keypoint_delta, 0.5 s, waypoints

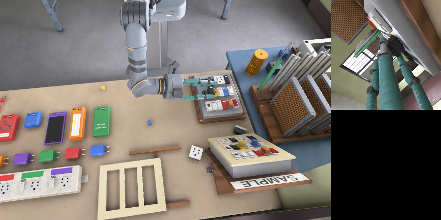R 192 689 496, 97 22 13, -22 97 -4, 52. Base. Camera 773, 0 87 49, 100 -1 0

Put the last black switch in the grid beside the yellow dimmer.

R501511500498509499501492499 B500500500
